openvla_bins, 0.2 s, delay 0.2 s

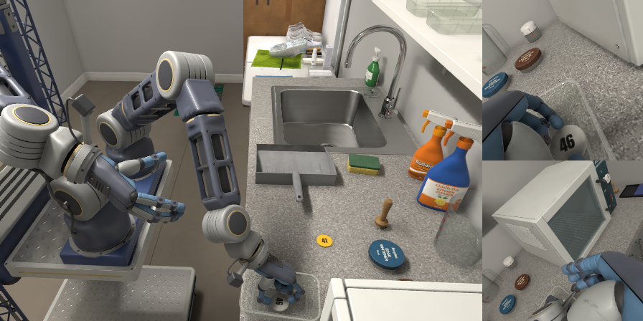R -115 35 546, 82 -4 58, 37 81 -46, 81, tips 13 -10 103, 18 89 104, 3 90 105, -11 90 102. L 82 301 717, 2 94 34, -100 4 -5, 21, tips 14 -15 91, 14 -61 92, 5 -37 54, -8 -35 49. Camera 702, 0 -80 -61

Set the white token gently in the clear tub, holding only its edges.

128 128 128 128 128 128 255 128 128 128 128 128 128 128 128 128 128 128 128 128 132 131 128 128 128 19 128 128 128 128 128 128 128 128 128 128 128 128
